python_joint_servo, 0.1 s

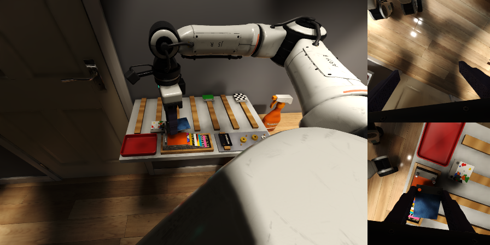R joints 99 55 -93 113 -83 93 -7, 418 -241 102, 0 0 -100, 90 -43 0, 55. L joints 136 49 -112 104 121 -97 51, 405 245 254, 0 0 -100, 0 100 0, 128. Torso joints 361. Base. Head -40 46. Camera 131 -52 461, 53 -45 -72, -65 -76 0
right.servo_j([1.730, 0.960, -1.615, 1.971, -1.457, 1.617, -0.118])
right.gripper.move(0.055)
left.servo_j([2.371, 0.863, -1.951, 1.817, 2.114, -1.699, 0.890])
left.gripper.move(0.128)
torso.move(0.361)
base.move(0.000, 0.000, 0.000)
head.move(-0.706, 0.801)

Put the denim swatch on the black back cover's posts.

right.servo_j([1.755, 0.942, -1.642, 2.003, -1.437, 1.598, 0.111])
right.gripper.move(0.044)
left.servo_j([2.373, 0.863, -1.949, 1.815, 2.116, -1.701, 0.890])
torso.move(0.360)
